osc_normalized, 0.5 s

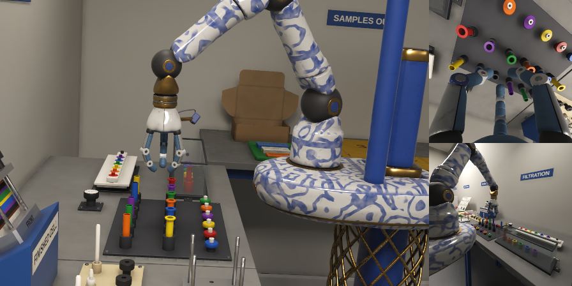R 479 138 139, -2 -1 -100, 0 100 -1, 31, tips 0 -23 147, 20 12 147, -21 12 147. Base. Camera 450 1570 512, -7 -98 -21, -100 5 7

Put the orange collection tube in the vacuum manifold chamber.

[0.241, 0.707, -0.083, 0.000, 0.000, 0.000, 0.56, 0.000, 0.000, 0.000, 0.000, 0.000, 0.000, 0.000, 0.000, 0.000, 0.000, 0.000, 0.000]
